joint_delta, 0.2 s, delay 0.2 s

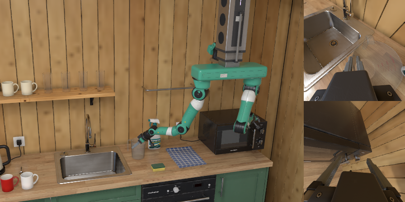R joints 46 -47 147 0 -43 -46, 170 -375 1191, 59 -60 -54, -23 -76 60, 80. L joints 50 15 68 6 -39 -2, 338 580 1025, 49 49 -72, 76 -65 8, 11. Torso joints 551. Base. Camera -2197 1252 2259, 91 -29 -31, -30 -95 2

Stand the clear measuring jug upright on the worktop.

L501504483508513495490
